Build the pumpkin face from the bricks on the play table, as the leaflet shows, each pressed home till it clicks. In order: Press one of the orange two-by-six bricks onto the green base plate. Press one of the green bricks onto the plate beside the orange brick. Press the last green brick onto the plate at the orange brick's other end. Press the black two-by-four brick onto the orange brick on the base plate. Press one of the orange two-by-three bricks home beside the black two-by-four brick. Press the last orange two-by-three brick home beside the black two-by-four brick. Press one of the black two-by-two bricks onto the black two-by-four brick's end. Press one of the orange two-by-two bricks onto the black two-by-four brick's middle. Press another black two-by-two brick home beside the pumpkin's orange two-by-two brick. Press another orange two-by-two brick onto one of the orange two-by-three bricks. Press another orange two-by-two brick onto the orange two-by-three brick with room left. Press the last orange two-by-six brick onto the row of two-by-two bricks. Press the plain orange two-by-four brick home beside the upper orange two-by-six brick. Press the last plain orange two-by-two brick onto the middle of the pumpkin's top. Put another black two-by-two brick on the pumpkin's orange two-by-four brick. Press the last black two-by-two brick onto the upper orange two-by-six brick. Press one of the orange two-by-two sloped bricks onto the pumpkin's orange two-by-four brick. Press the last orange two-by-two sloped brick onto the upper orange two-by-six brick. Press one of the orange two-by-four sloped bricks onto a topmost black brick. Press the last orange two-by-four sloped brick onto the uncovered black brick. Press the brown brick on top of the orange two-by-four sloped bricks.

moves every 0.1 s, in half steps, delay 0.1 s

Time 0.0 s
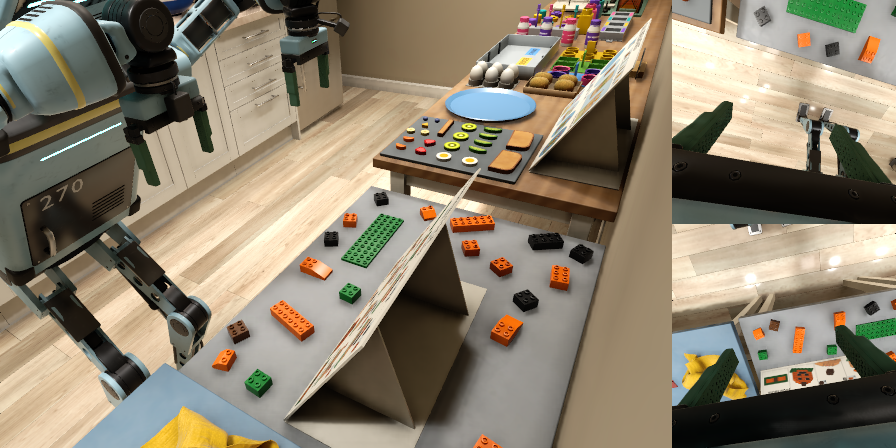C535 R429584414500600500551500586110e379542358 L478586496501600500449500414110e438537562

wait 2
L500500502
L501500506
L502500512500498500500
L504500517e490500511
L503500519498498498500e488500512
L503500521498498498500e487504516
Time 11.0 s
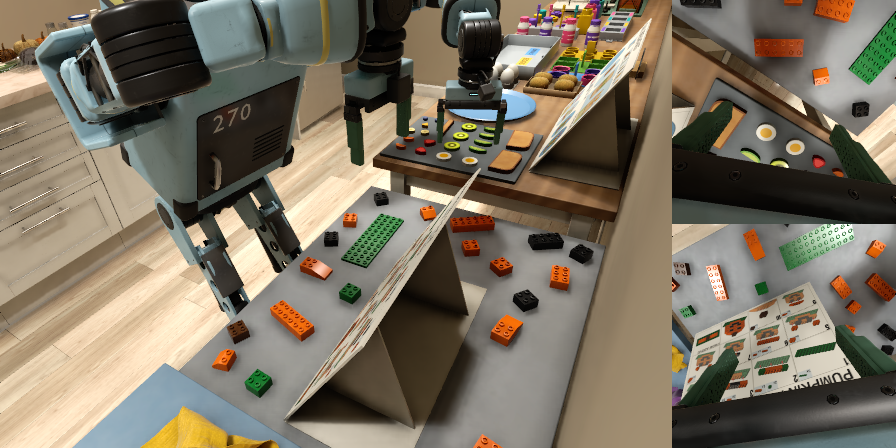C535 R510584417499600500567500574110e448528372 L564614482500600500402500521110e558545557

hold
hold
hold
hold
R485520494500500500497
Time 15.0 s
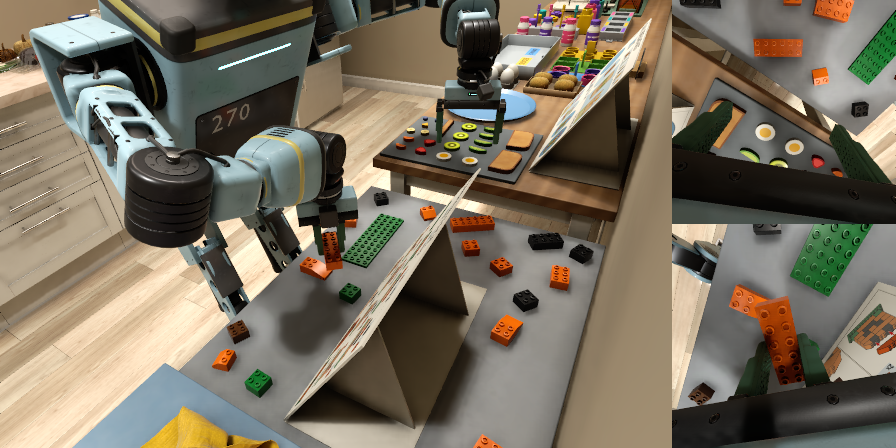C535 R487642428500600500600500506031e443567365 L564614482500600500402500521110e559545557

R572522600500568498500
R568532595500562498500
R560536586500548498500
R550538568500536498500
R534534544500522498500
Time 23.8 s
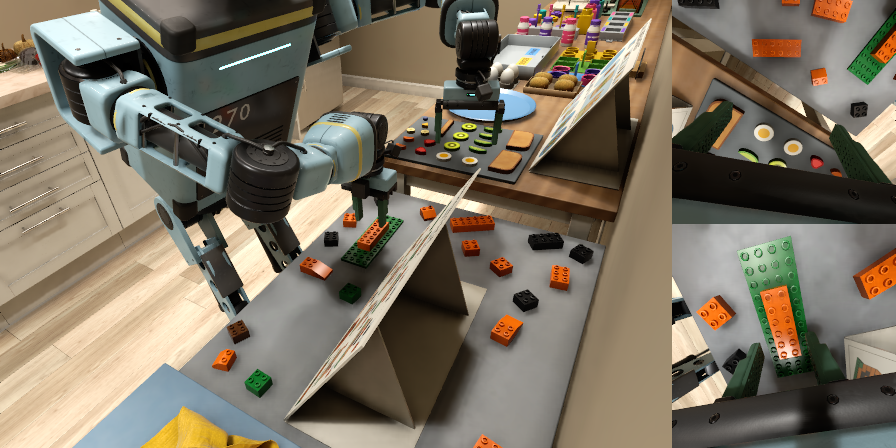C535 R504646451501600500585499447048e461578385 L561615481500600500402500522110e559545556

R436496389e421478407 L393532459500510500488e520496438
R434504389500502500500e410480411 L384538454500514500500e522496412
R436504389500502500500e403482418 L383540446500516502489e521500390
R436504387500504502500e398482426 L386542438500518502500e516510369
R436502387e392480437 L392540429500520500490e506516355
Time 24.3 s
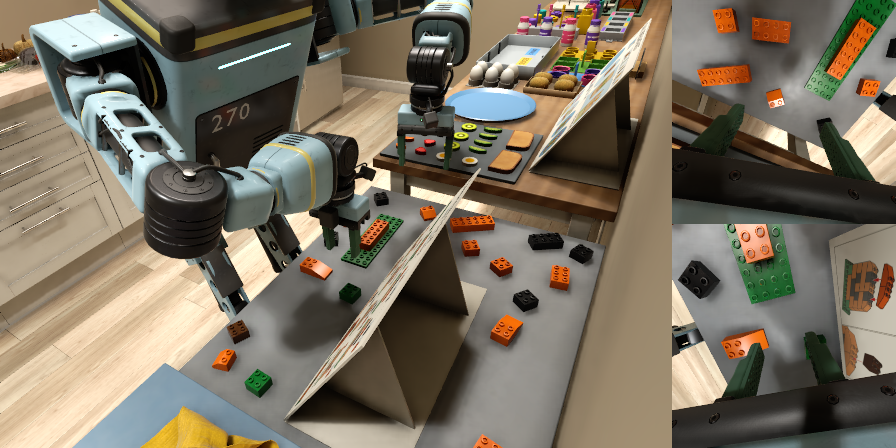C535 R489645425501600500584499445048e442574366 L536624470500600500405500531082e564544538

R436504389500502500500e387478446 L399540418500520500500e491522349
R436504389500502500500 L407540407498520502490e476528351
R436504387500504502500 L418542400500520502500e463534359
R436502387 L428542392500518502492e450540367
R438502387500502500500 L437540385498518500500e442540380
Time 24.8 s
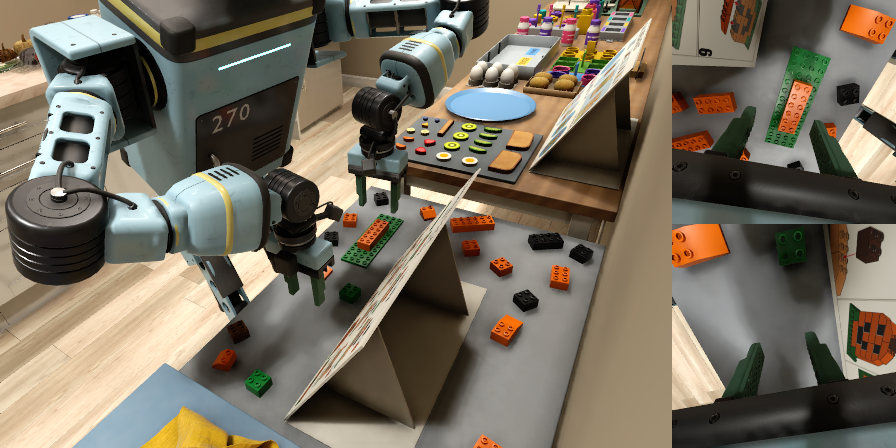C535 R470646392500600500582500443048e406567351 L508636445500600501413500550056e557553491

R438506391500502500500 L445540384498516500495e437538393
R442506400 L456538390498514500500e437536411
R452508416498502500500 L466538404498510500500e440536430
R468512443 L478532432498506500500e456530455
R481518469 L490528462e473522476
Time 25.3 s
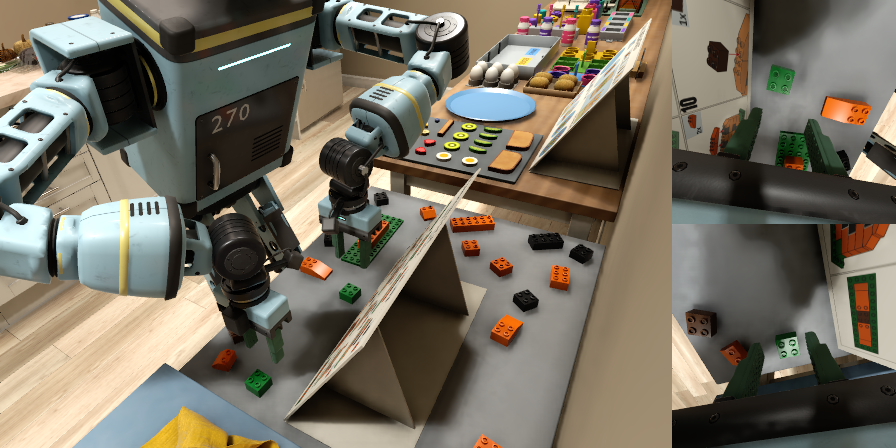C535 R456647368501600500581500442048e386564351 L496645418500600500420500560049e543561471

R492514487 L500516486
hold
hold
L502500500
L500504498
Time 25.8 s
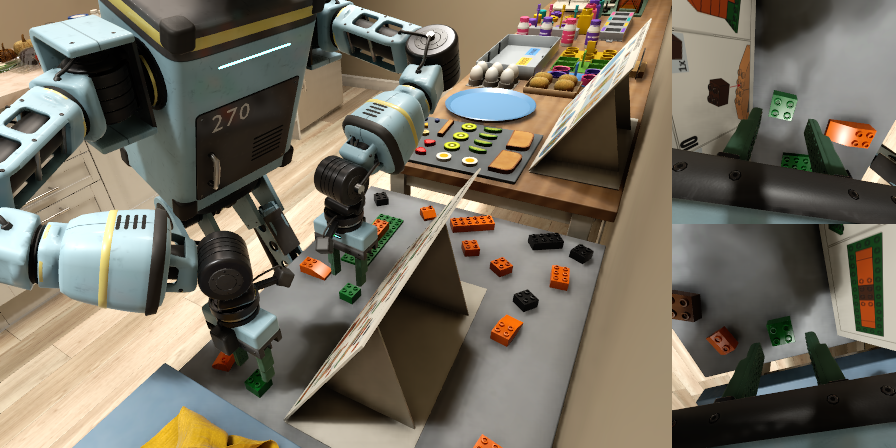C535 R453650363500600500581500441048e384564351 L494649414500600500420500560049e540564468

L500524498
L501544496500502500500
L501548496
L501540496500500500460
L500524498500500500460
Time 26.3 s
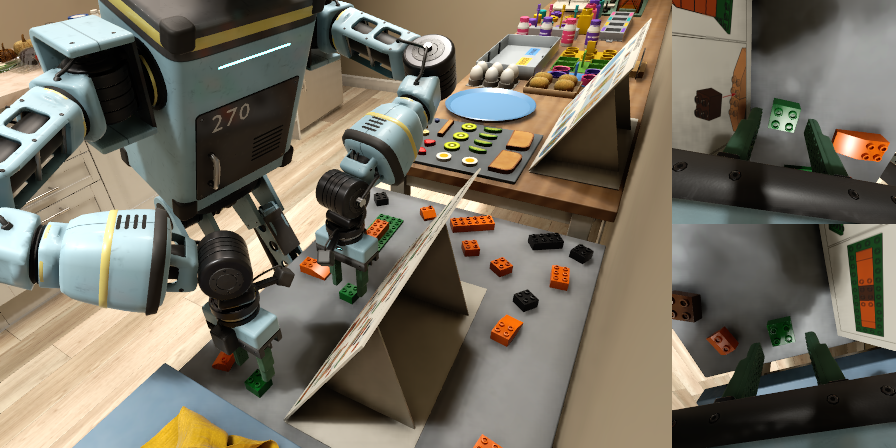C535 R453650364500600500581500441048e384564351 L494657413500600500421500561049e538570467

L500508500500500502460
L500500500500500500468
L500496500500500500500
L500480500
L503460507e514468504
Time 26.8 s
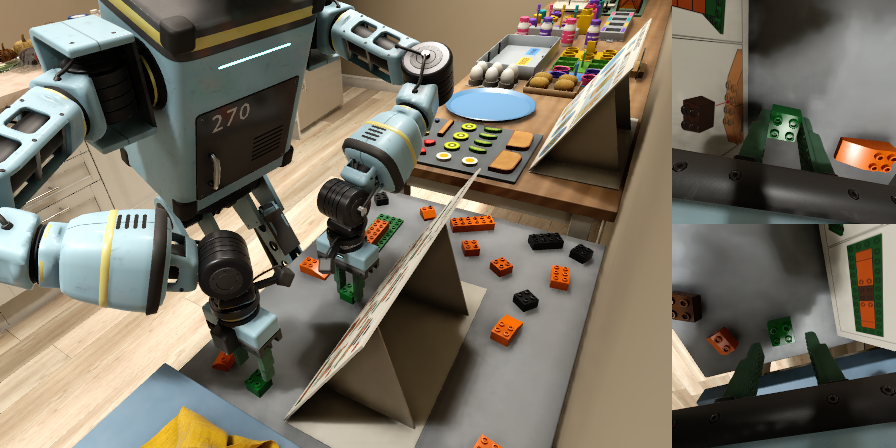C535 R453650364500600500581500441048e384564351 L494659413500600500421500561031e538570467

L515448537500498500500
L530448569500496500500
L540464597500494500500
L546484612502494500500e564472583
L547496616502494500500e559478590
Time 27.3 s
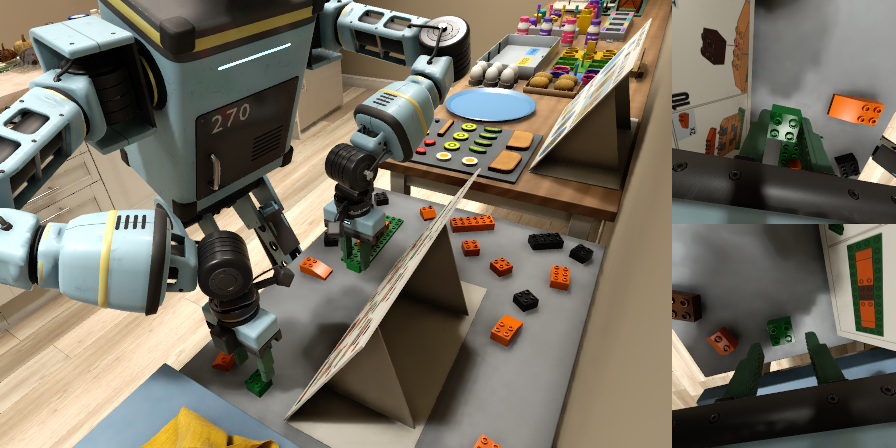C535 R453650364500600500581500441048e384564351 L500648426500600499419501559031e548562477

L547498618502494500500e554482599
L547498618502494500500e547484604
L545498614500494500500e540486609
L541500603500494500500
L533504588
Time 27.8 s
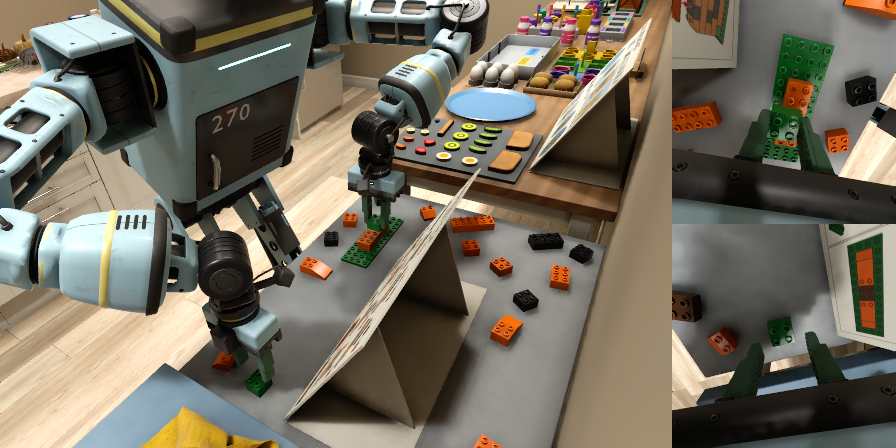C535 R453650364500600500581500441048e384564351 L512647457500600499416500554031e562557504

L523512560502498500500
R500500500 L513516532e504514539
L506510513e500512516
L501504504e499508506
hold
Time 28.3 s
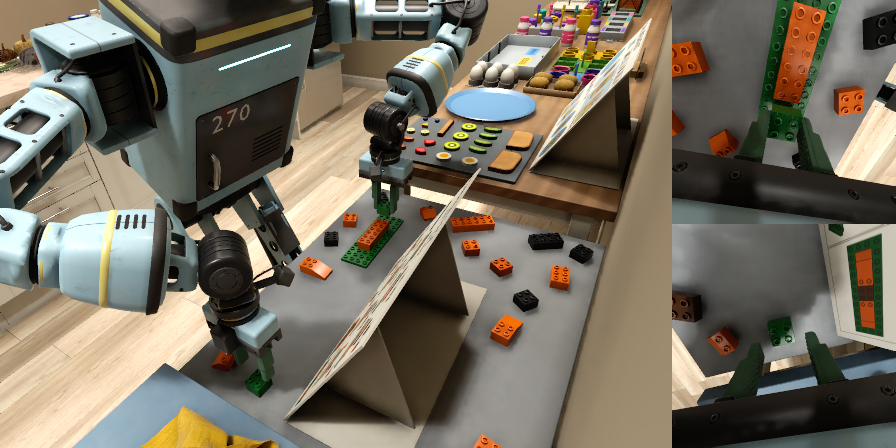C535 R453650364500600500581500441048e384564351 L518649471500600500415500553031e565558521

hold
L502510500
L502520502
L502524502
L500522500e498524502
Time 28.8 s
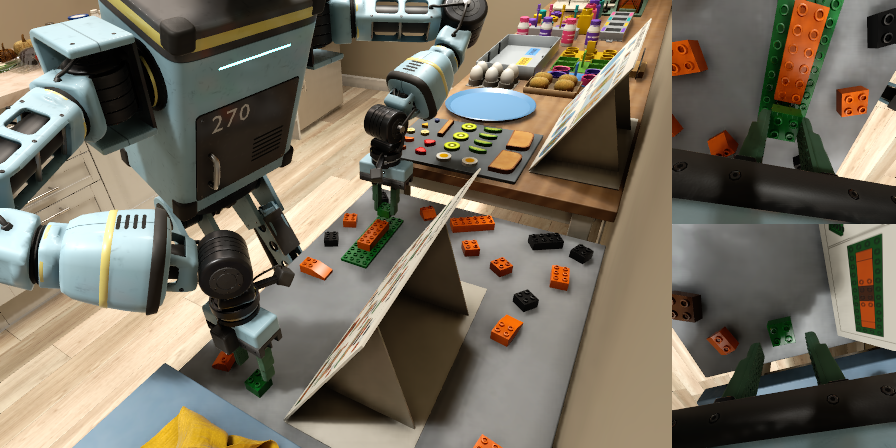C535 R453650364500600500581500441048e384564351 L518651472500600500415500553031e565560521

L498520498e497528506
L498516498e497526506
L500510498e498516502
L500508500
L500504500
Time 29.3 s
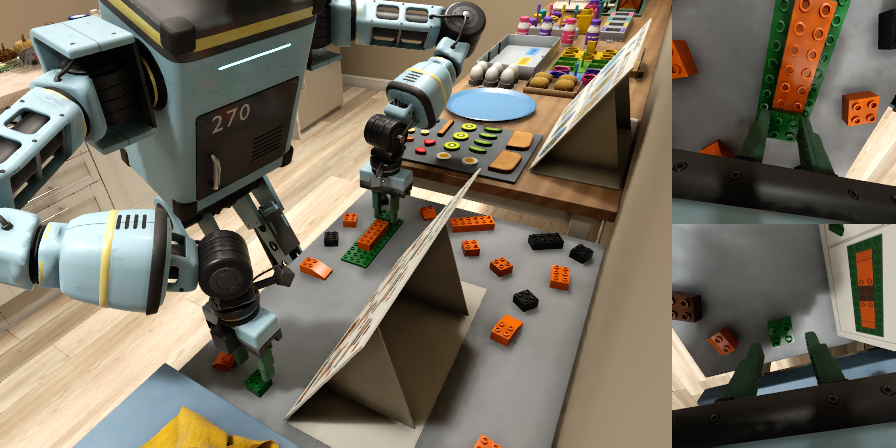C535 R453650364500600500581500441048e384564351 L518656471500600500415500553031e564566521

L500506500
L500512500
L500516500
L500520500
L500518500
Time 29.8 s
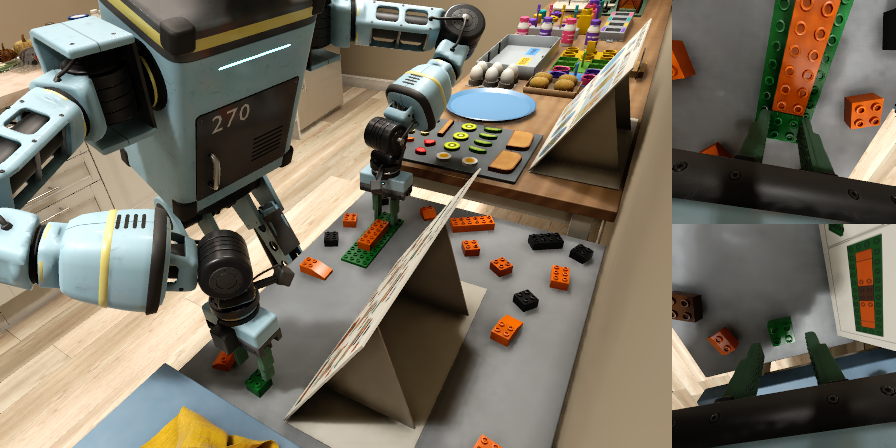C535 R453650364500600500581500441048e384564351 L518658471500600500415500553031e564567521

L500520500
L500518500500500500500
L500510500
L500502500
hold
L500500500
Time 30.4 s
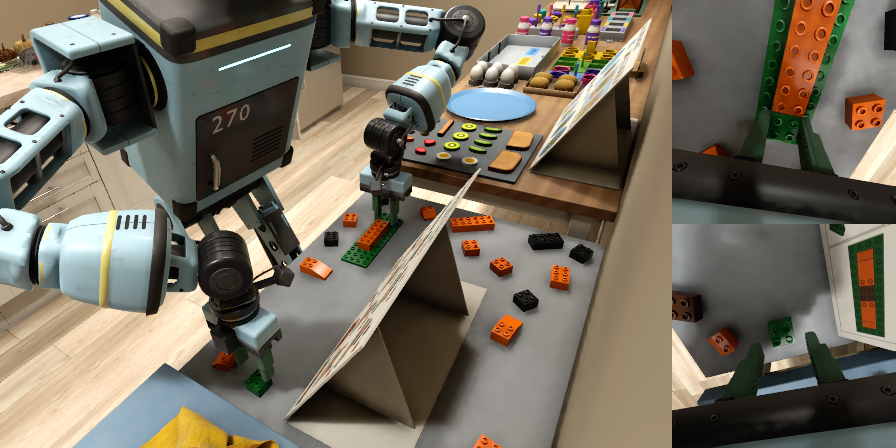C535 R453650364500600500581500441048e384564351 L518658471500600500415500553031e564567521

hold
hold
R498524500 L500500500500500500517
R496546501500502500500
R494552501
R496542499500500500460
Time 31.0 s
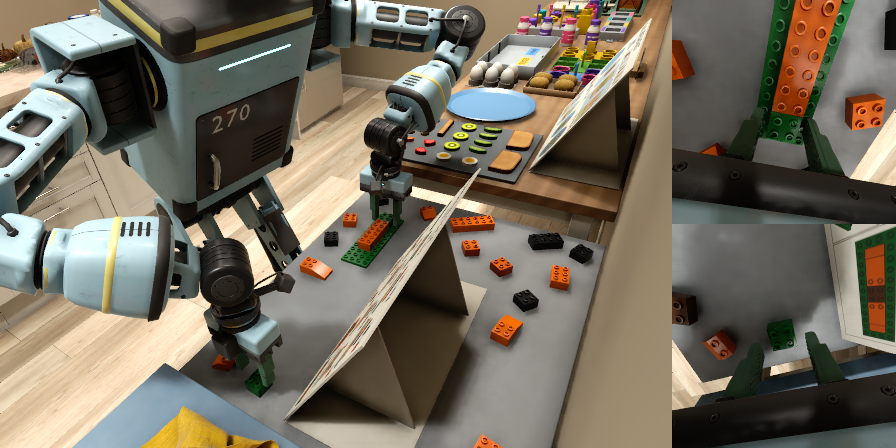C535 R453654364500600500581500441048e385566351 L518658471500600500415500553048e564567521

R498526500500500500460
R498510502500500500460
R500502500
R500498502 L500498500
R503484505 L502478498
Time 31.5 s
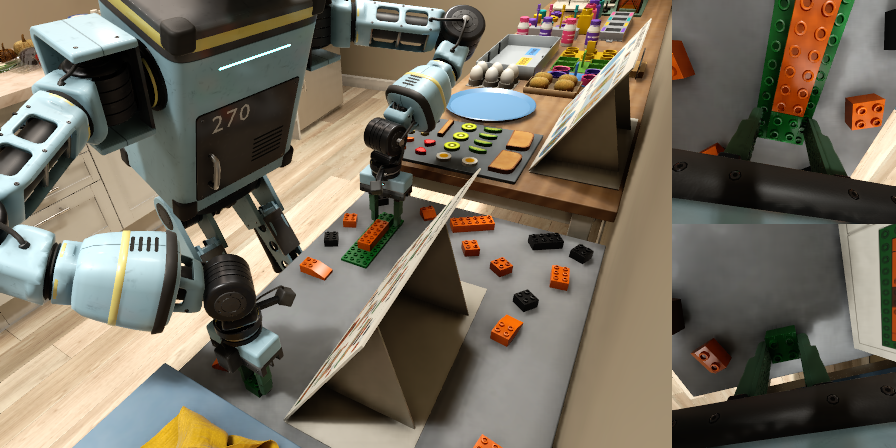C535 R452660364500600500581500441031e386569352 L518658471500600500415500553048e564567521

R510468516 L515456494500502500500
R527464547 L553454482500514500500
R546472582e559500495 L596466468500526500500
R560484600500498502500e585508497 L621482460500536500500
R563490605502496502500e597516503 L630492457500546500500
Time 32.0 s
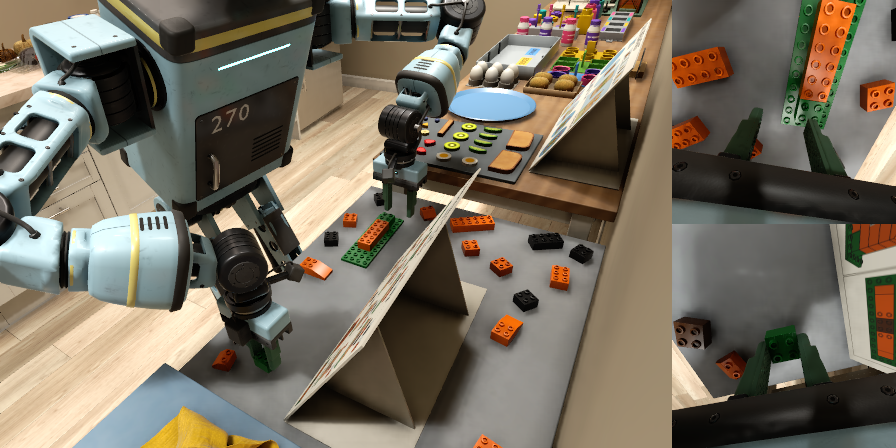C535 R458654374500600500581500441031e391568351 L528649467500600500421500561048e565559525

R562494609502496500500e603524512 L632496455500552500500
R562492609500496498500e606522518 L632494455500556500500
R564492609500496498500e609518527 L633494454498558500500
R562492609500496500500 L630496455498558498500
R561492606502496500500 L630496457498554498500
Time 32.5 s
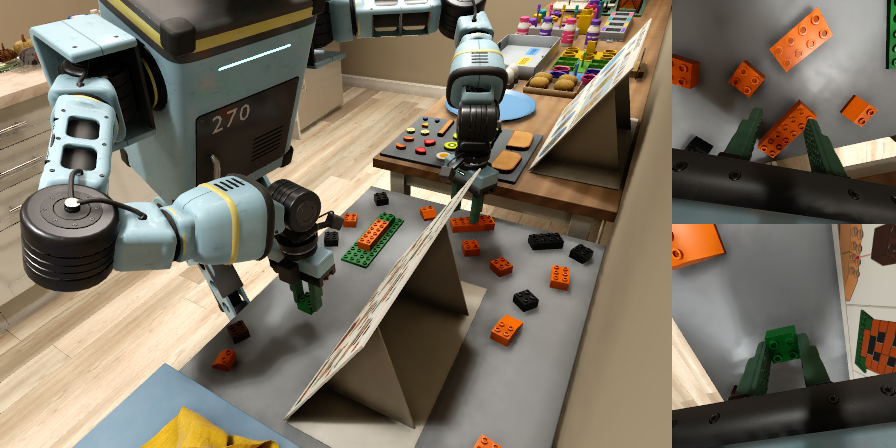C535 R475651402500600500583500444031e419573355 L563647456499600500456499590048e565555523

R559494604502496500500 L626498459500550498500
R560492600 L613500463500540498500e489526438
R558494598500498500500 L600504467500532498500e486528433
R555496591500496498500 L577510475498522498500e485530441
R548500584 L547518485500512500500
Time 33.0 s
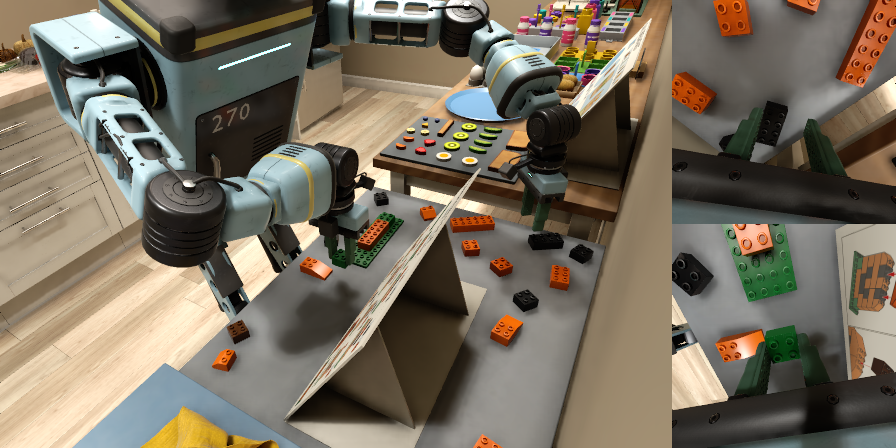C535 R491649430500600500584500446031e446578370 L595646445500600500495500600048e563561508

R535504562 L522512491
R519514537500500500500 L505510497500502498500
R510512516
L500500500
hold
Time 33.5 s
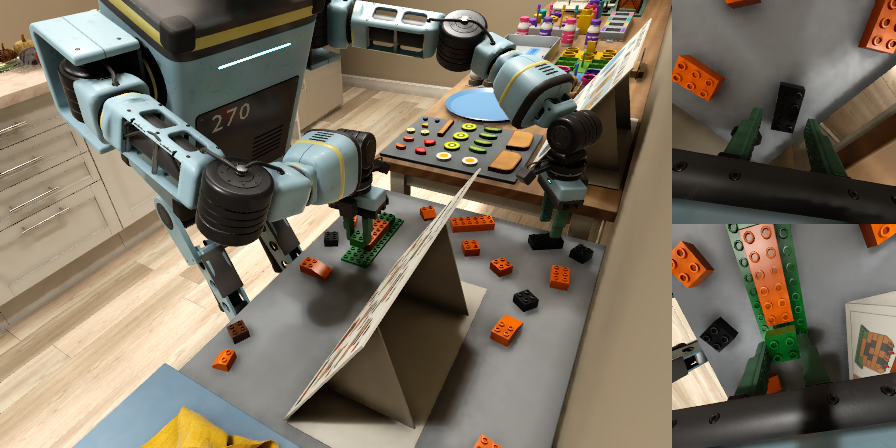C535 R499651444500600500585500447031e457581382 L601649443500600500501500600048e560566502

hold
R498504498
R497508495
R496516497
R498520500
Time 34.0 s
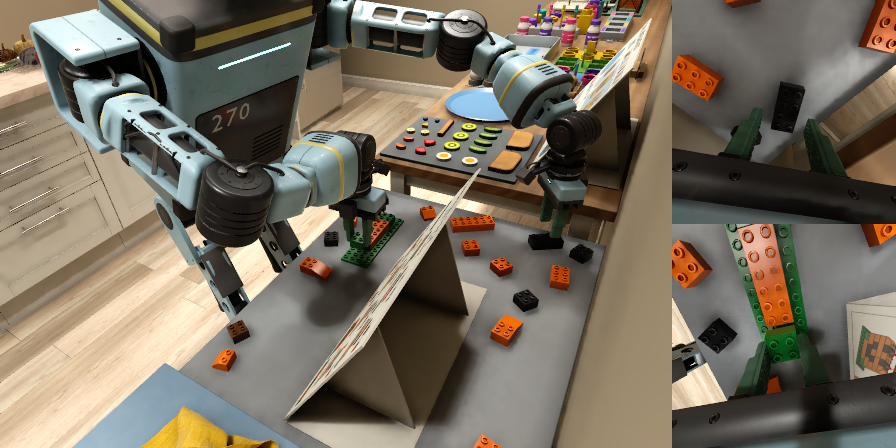C535 R499652443500600500585500447031e456582381 L602649443500600500501500600048e560566502

R502520502
R504516503
R502510502
R500506500
R500506500
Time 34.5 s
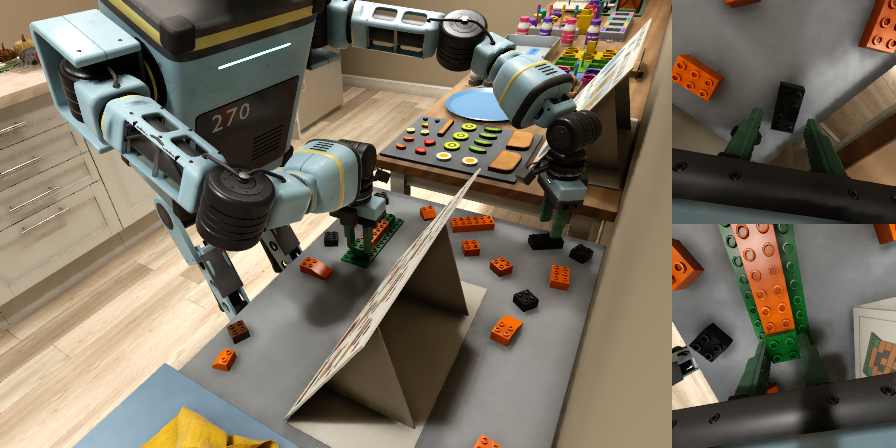C535 R499657444500600500585500447031e456584382 L602649443500600500501500600048e560566502

R500508500
R500512500
R500516500
R500518500
R500518500
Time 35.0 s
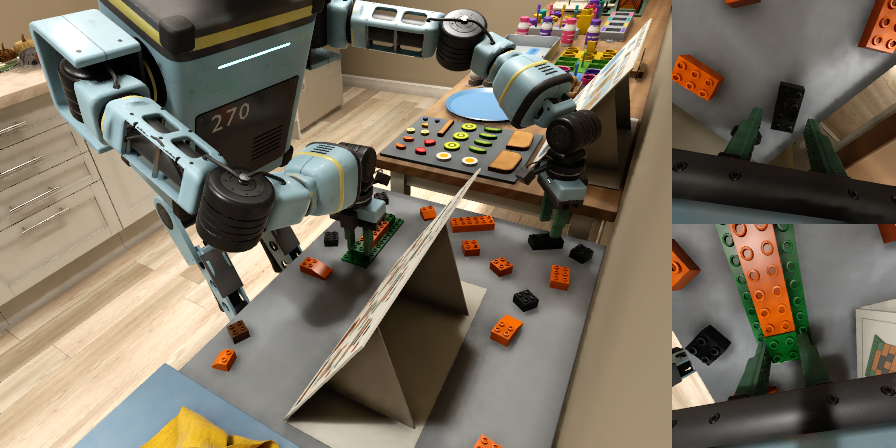C535 R499658444500600500585500447031e456585383 L601649443500600500501500600048e560566502

hold
hold
R500508500
R500502500
R500500500
hold
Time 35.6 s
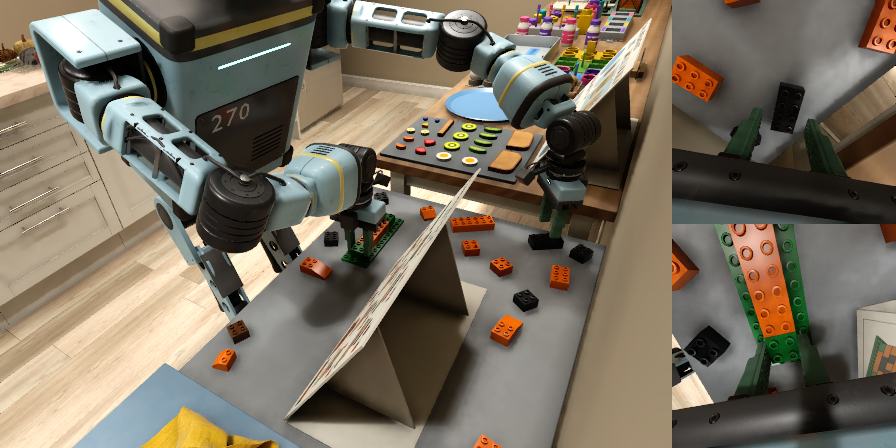C535 R499659444500600500585500447031e456585383 L601649443500600500501500600048e560566502

hold
hold
R500500500500502500517 L500524502
L499548504500498500500
L497556506
L499544504500500500460
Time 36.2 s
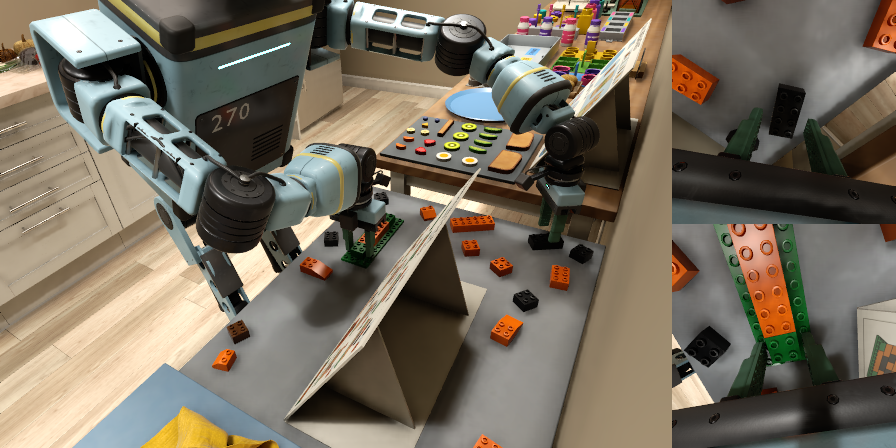C535 R499659444500600500584500446047e456585383 L601654444500600500500500600048e560569501

L500526502500500500460
L500508500500500500460
L500500500500500500469
R500496500 L500498500
R498480500 L498480500
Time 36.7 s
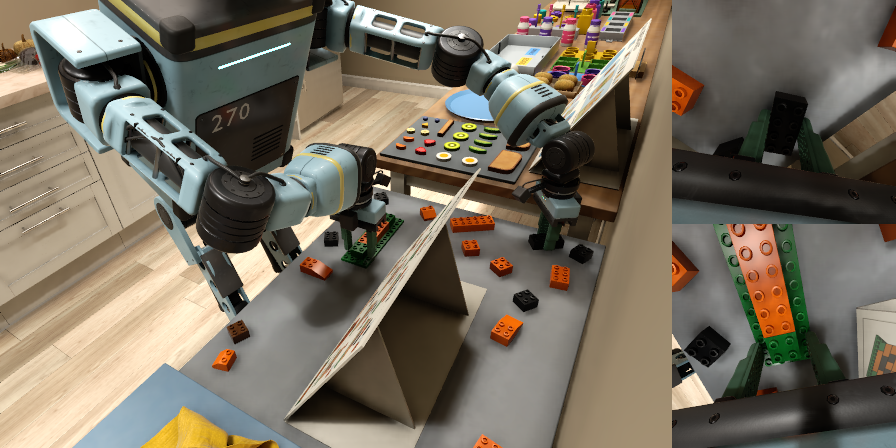C535 R499659444500600500584500446048e456585383 L601660444500600500500500600031e558573500

R493462503 L494458501500498500500
R474452514 L469450505500490500500e522448540
R452450525 L438456511500482500500e524442552
R432450536 L411466515500476500500e520448556
R414454546 L388480517500468502500e513458548
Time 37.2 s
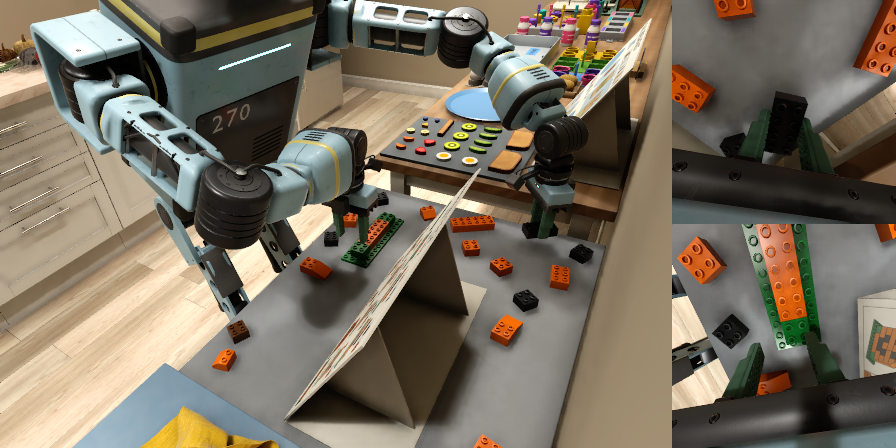C535 R492648447501600500584500446048e456581380 L592650445501600500491500600031e563561511

R410460547 L376494517502460502500e507468535
R417468542 L370500519502456502500e504478525
R436476533 L370500519500454502500e504484517
R456484524e514498512 L369498520500450502500e501488506
R476490514 L372498519502450502500e499494494
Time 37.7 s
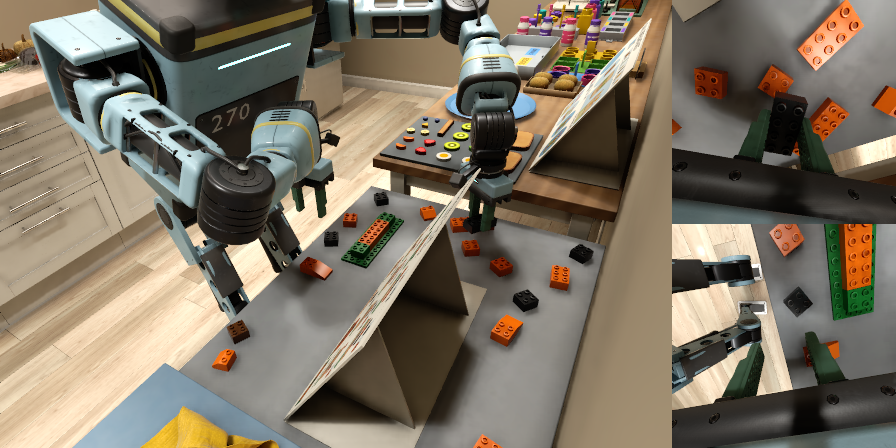C535 R472638458501600500584499446048e459581383 L559648450500600500455501589031e565555517

L370498519502452500500e497502481
L370500519502454500500e496506473
L371500521502458502500e493516465
L380500518500464502500e492520460
R500500500 L392504516500472500500e489524454
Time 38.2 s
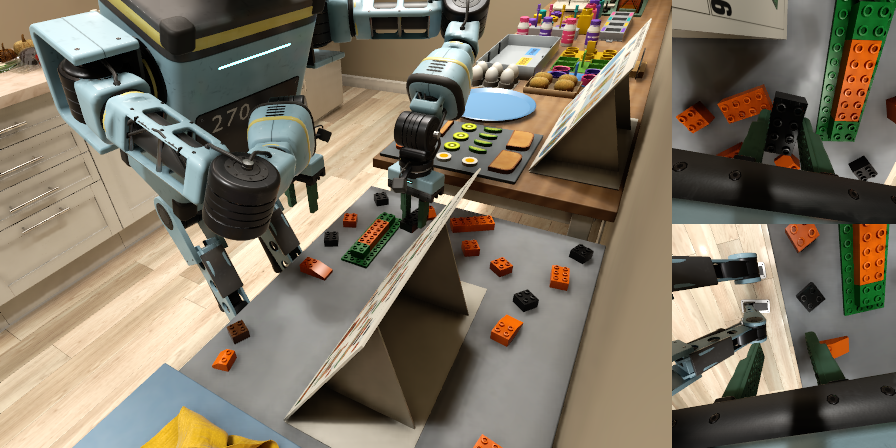C535 R470638459500600500584500446048e459580383 L525648455500600500423500563031e563557509

L417508512500480500500e488524458
L448514508500488502500
L475516504
L492508501
hold
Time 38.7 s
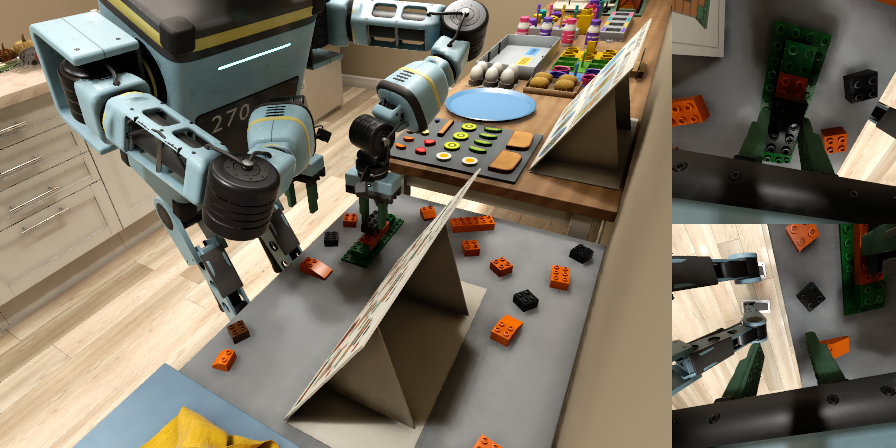C535 R470637459500600500584500446048e459580383 L509651458500600500415500553031e561562503

hold
L502504500
L502508500
L502508500
L500506500
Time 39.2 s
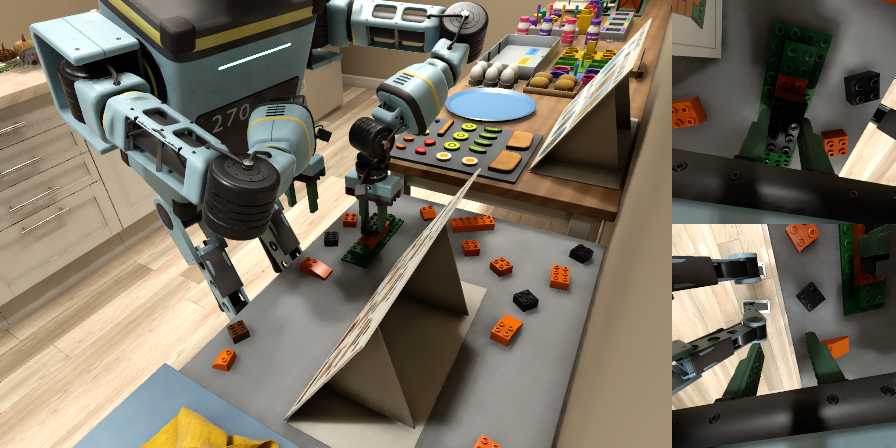C535 R470637459500600500584500446048e459580383 L509652457500600500415500553031e561562503

L500506500
L500508502
L500514502
L500518500
L500524500
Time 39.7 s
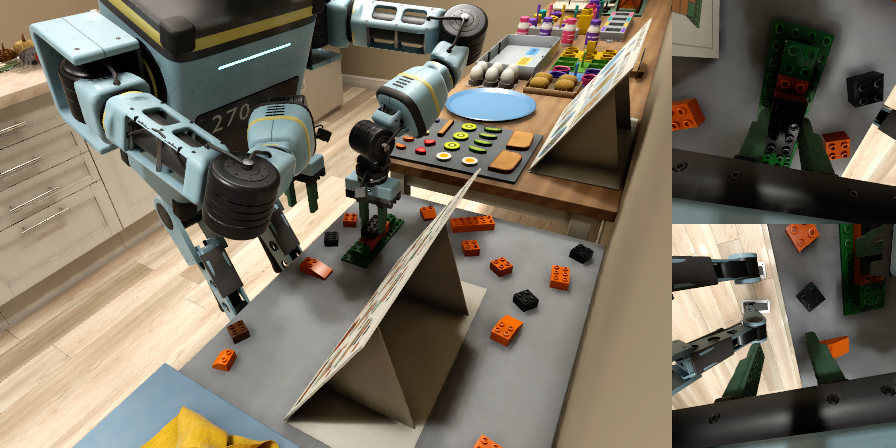C535 R470637459501600500584500446048e459580383 L509653457500600499415500553031e561564503

L500528500
hold
L500518502502498500500
L500506502
L500496502
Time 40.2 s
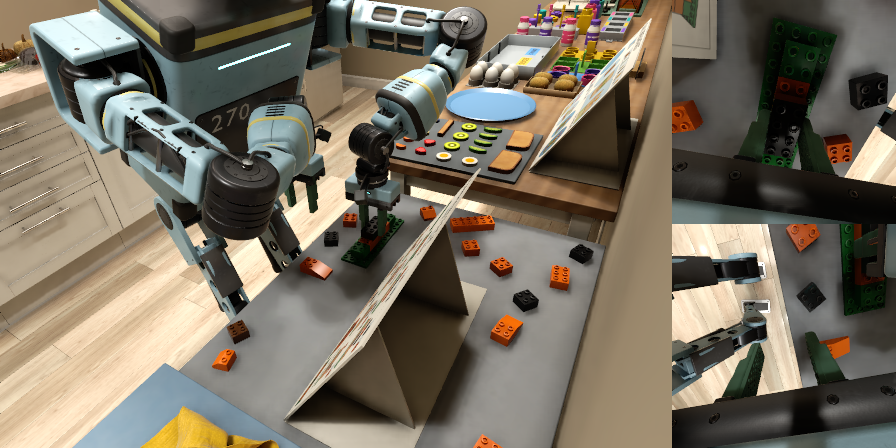C535 R469638459500600500584500446048e459580383 L509655457500600499415501553031e561565503

hold
L500496500
hold
hold
R499482492 L500498498500500500517
R499460482
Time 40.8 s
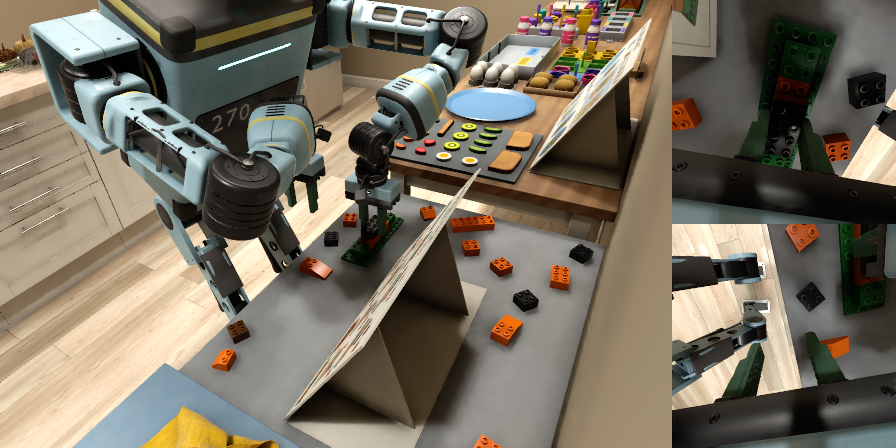C535 R470637459500600500584500446048e459580383 L509654458500600500415500553031e561565503

R499430469
R498408459500500502500
R499394453
R500390449 L500498500
R500388449 L500484500
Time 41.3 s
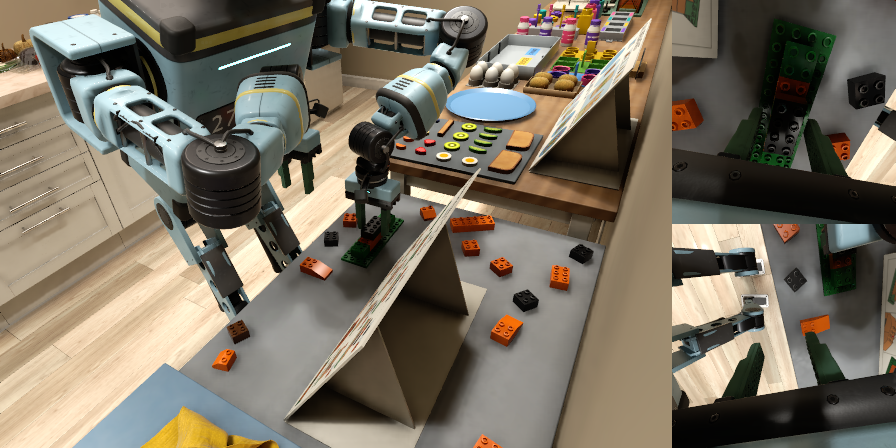C535 R469615449500600500584500446048e454564373 L509654457500600500415500553048e561564503

R497388451e465408464 L497464495
R499400455e460402468 L481446481e495464477
R500414464e463424476 L463440462e487464453
R498438473 L453448452e479474440
R499462482 L455462453e475484440
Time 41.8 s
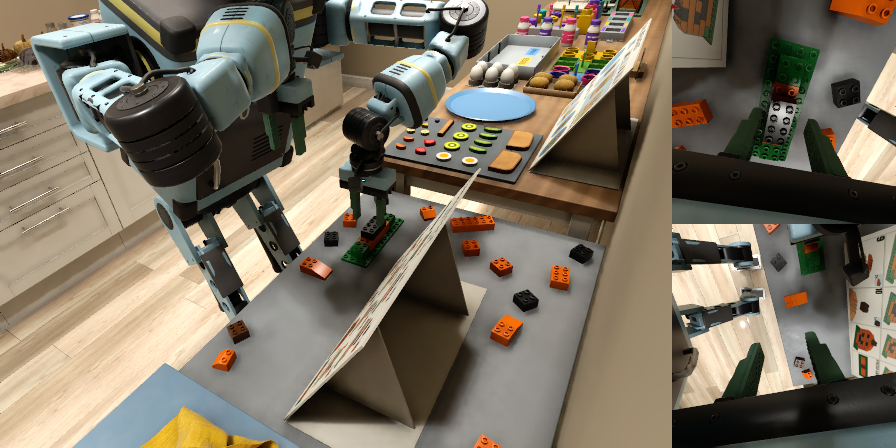C535 R469590439500600500584500446048e446547366 L505644453500600500415500553048e560558498

R502482490 L465476462
L477486476
L488494488
hold
hold
